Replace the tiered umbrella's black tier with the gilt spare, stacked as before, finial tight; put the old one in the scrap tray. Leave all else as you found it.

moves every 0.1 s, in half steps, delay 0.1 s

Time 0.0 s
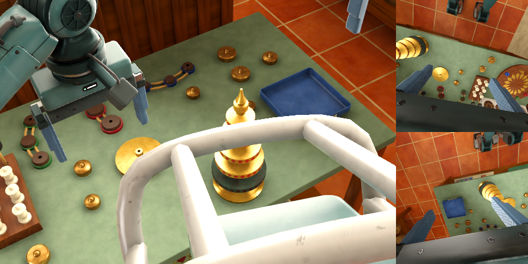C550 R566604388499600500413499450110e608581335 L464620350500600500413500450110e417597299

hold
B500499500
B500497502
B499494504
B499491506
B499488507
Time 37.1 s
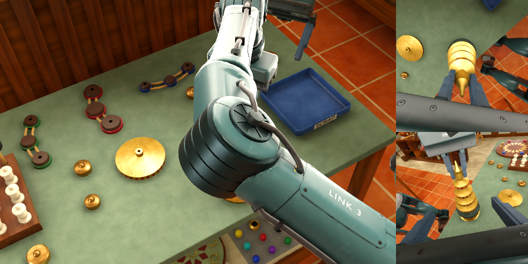C550 R531651427461550422410500544110e623649464 L515658397500600501589500455027e505594322

hold
hold
L499500498500500500514
L499500498500500500508
hold
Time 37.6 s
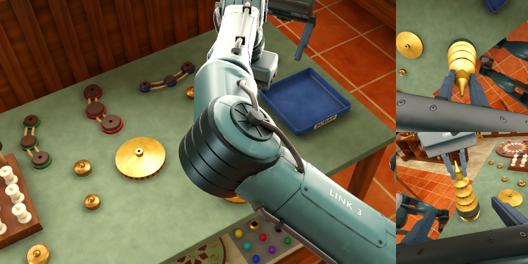C550 R531651427461550422410500544110e623649464 L515658397500600501590500457031e505594322

hold
L501500502498526501500e502500503
L500500500500568500500
L500500500500600500500
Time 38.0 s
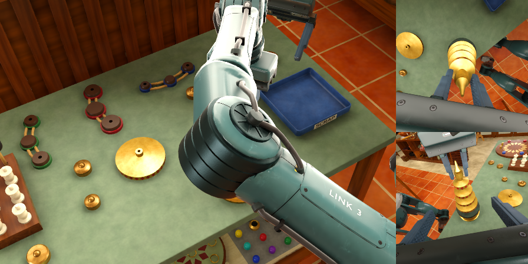C550 R531651427461550422410500544110e623649464 L515659397500600500587500451035e505594322

L500500500499612498500e488522501
L500500500500612500500
L501500502500614500500
L500500500500614500500e491520501
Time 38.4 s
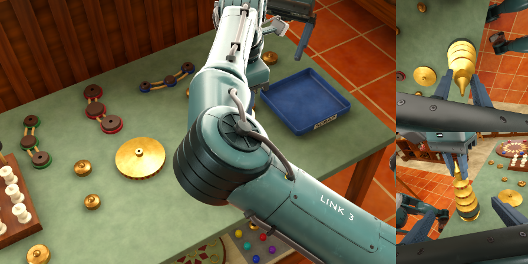C550 R531651427461550422410500544110e623648464 L515658397500600500530500405035e502598322

L500500500500614500500
L500500500500612500500
L500502500500612500500e494518502
L500502500500612500500
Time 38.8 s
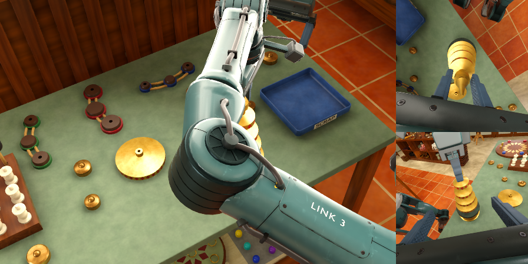C550 R531651427461550422410500544110e623648464 L515658397500600500451500413035e500603323

L500500500500614500500
L500500500500612500500e495516503
L500500500499612498500
L500500500500614500500
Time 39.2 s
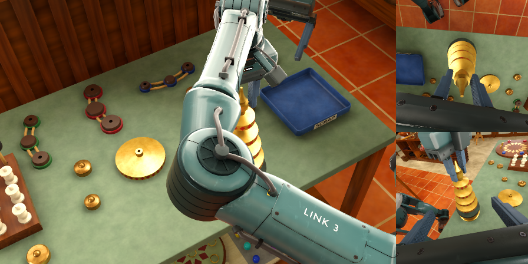C550 R531651427461550422410500544110e623649464 L515659397500600500403500476035e499606323

L500502500500614500500e497514502
L500500500500612500500
L500500500500612500500
L500500500500614500500e497512499
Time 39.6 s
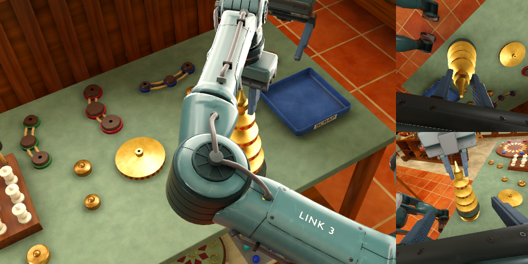C550 R531651427461550422410500544110e623648464 L515659397500600500416500554035e498610323

L500500500500614500500
L501500502500612500500
L501502502500612500500e498510501
L500500500500614500500
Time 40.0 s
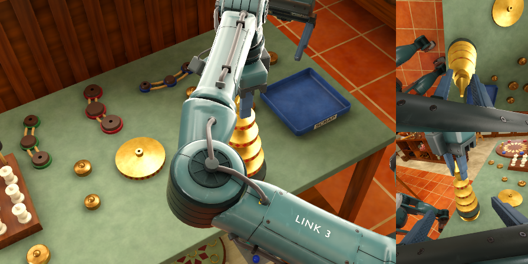C550 R531651427461550422410500544110e623649464 L515659397500600500481500598035e498613324

L500500500500614500500
L500500500500588500500
L500500500500544500500
Le501494497
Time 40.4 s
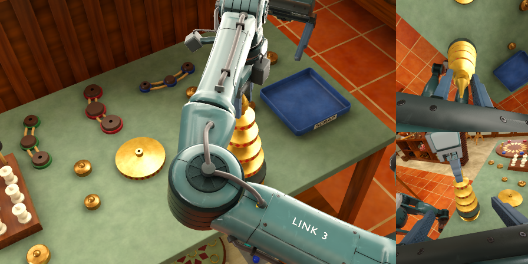C550 R531651427461550422410500544110e623649464 L515659397500600500554500584035e498615324

L500500500500502500500
hold
hold
L500500500500498500465
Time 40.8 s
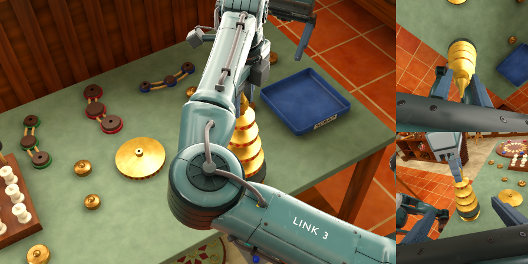C550 R531651427461550422410500544110e623649464 L515659397500600500559500581035e498614324

hold
L500500500500500500500
hold
L500500500500476500500
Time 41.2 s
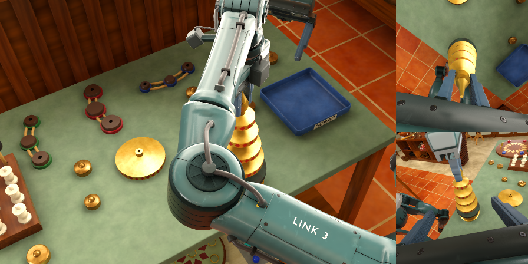C550 R531651427461550422410500544110e623649464 L515659397500600500558500581028e498614324

L500500500500432500500
L500500500500400500500e501492497
L500500500500388500500
L501500502500386500500e503484498
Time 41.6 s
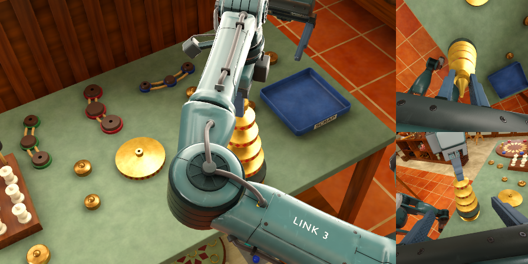C550 R531651427461550422410500544110e623649464 L515659397500600500521500598027e498614324

L501500502500386500500
L501500502500386500500
L501498502500386500500e502486496
L501498502500386500500
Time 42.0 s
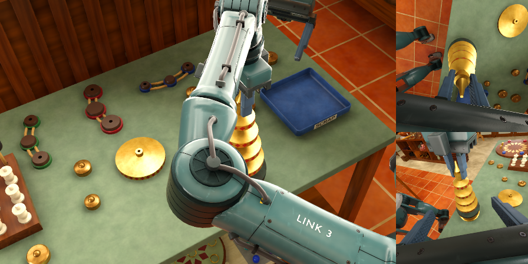C550 R531651427461550422410500544110e623649464 L515659397500600500452500588027e498611323

L501498502498386501500
L501498502498384501500e506482501
L501498502500386500500
L498498501500386500500
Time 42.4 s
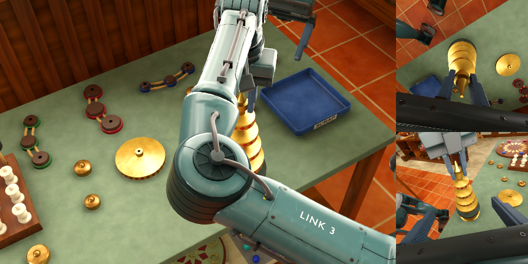C550 R531651427461550422410500544110e623649464 L515658397500600500401500514027e499608323

L498498501500386500500e506480498
L498498501500386500500
L498498501498386501500
L498496501498386501500e510476500
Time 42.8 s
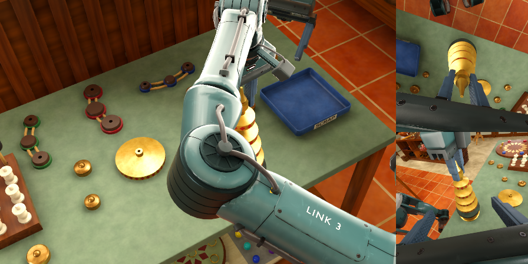C550 R531651427461550422410500544110e623649464 L515658397500600500416500446027e500604323

L498496501498386501500
L498496501498386501500
L498496501498386501500
L498496501498386501500e513472501
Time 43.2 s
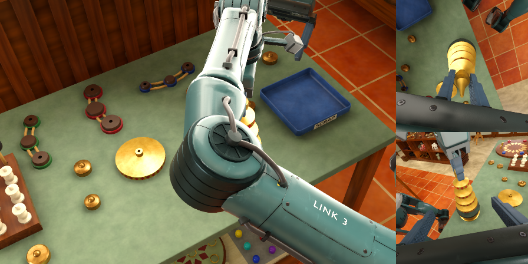C550 R531651427461550422410500544110e623649464 L515658397501600500493500400027e501601322

L497496499498386501500
L497496499498386501500
L497496499498386501500e516474501
L499496498498410501500
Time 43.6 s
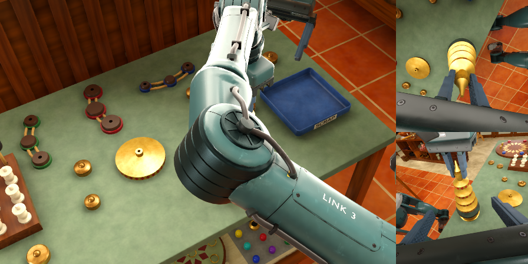C550 R531651427461550422410500544110e623648464 L515658397500600500568500427027e503596322

L499498498501454502500
L500500500500488500500
L500500500
hold
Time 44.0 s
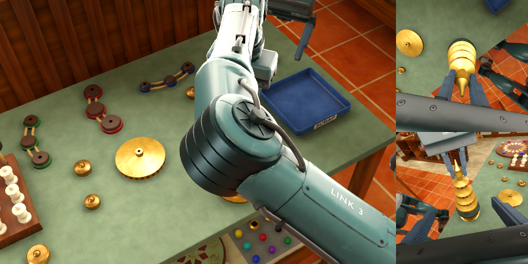C550 R531651427461550422410500544110e623649464 L515658397500600500592500460027e505593322

L500494500
L500484500
L500476500
L500478500
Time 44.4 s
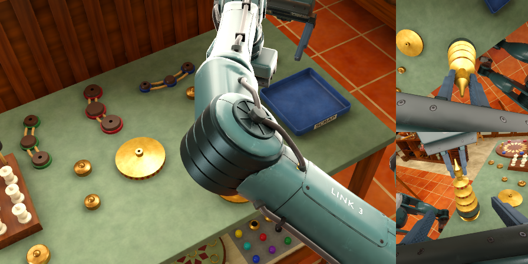C550 R531651427461550422410500544110e623649464 L515656397500600500591500459027e505593322

L500484500
L500490500
hold
hold
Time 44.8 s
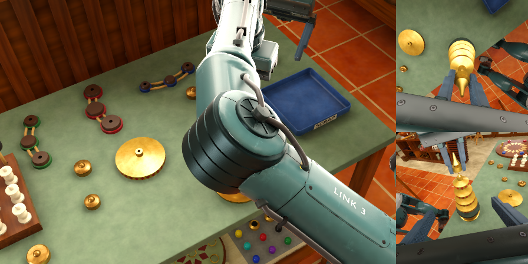C550 R531651427461550422410500544110e623649464 L515653397500600500591500459027e506591322

hold
L482500491
L461498479
L436498464
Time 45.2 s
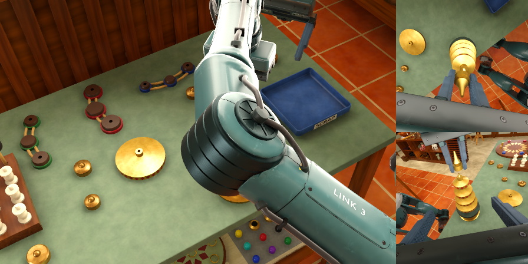C550 R531651427461550422410500544110e623649464 L513653396500600500591500459027e506592321

L422498454e480504453
L413496448
L410496448
L410496448
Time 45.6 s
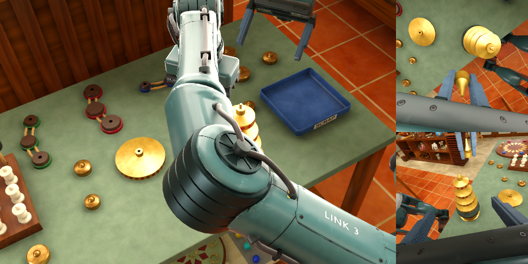C550 R531652427461550422410500544110e623649464 L499652388500600500591500459027e501593312

R499500498500500500460 L410498448
R491504484 L410496448e488510465
R483510465 L410496448e491508470
R473514443 L410494448
